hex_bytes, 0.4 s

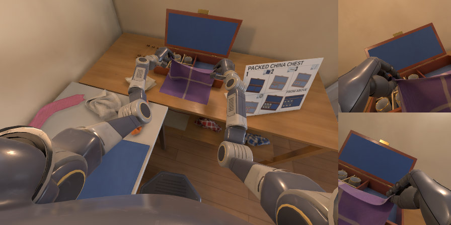R 277 527 617, -15 77 62, 24 -58 78, 0, tips 15 43 125, 27 48 125, 7 50 126, -10 43 56, -22 42 51. L 12 527 702, 51 75 41, -24 58 -78, 0, tips 15 -55 119, 26 -56 126, 4 -46 121, -10 -43 56, -22 -41 51. Base. Head 9 59. Camera 1477, 0 86 52, 100 0 0

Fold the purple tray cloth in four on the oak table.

7EA68184E8D384A852FF88008008008008008008008008008008008008008008007DE98883E7337F17B4FFF800800800800800800800800800800800800800800800800800800800800
